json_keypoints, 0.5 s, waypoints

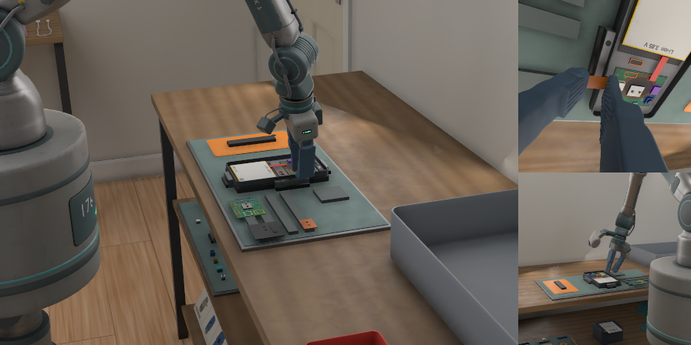R 538 228 52, 3 28 -96, -30 92 26, 19. Base. Camera 574 -1356 706, -7 92 -39, 100 6 -4
{"arm": {"points": [534.7, 195.0, 167.7, 544.0, 210.3, 47.4, 532.1, 246.5, 57.5]}, "base": [0.0, 0.0, 0.000]}

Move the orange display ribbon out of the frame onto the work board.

{"arm": {"points": [583.1, 133.6, 158.5, 592.1, 150.0, 38.6, 581.2, 183.5, 47.9]}, "base": [0.0, 0.2, 0.000]}
